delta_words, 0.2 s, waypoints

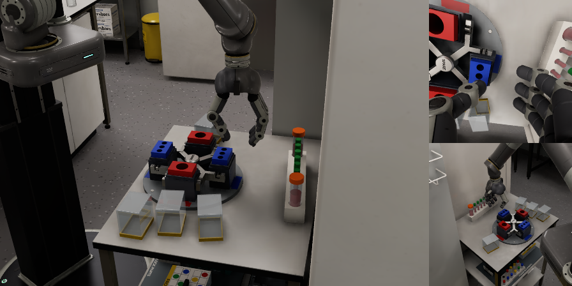R 47 646 1178, 2 99 -12, 100 -3 -8, 47, tips 0 -35 176, 30 34 178, 0 34 178, -30 34 178. Base. Camera 1637, -1 50 87, 100 2 0

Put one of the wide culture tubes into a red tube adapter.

R right 58 up 4 away 26 tipnear 4 ccw 5 tipright 1 close 4t500503500i500498500m500498500r500498500 B500500500
